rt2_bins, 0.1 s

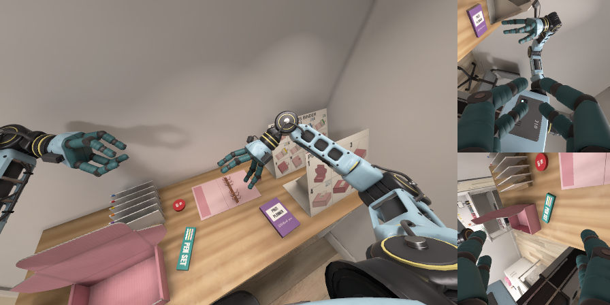R 426 -159 1088, -13 75 -65, -15 -66 -73, 112, tips 19 -66 131, 19 66 131, -19 66 131, -19 -66 131. L 473 142 1228, -39 -91 -12, 18 -20 96, 14, tips 19 15 131, 19 -15 131, -19 -15 131, -19 15 131. Base. Camera 133 -28 1484, 69 -24 -68, -33 -94 0

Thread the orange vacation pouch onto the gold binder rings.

0 131 131 127 123 139 118 0 128 128 128 128 128 128 128 128 128 128 128 128 130 128 127 131 138 134 223 128 128 128 128 128 128 128 128 128 128 128 128 128 128 128
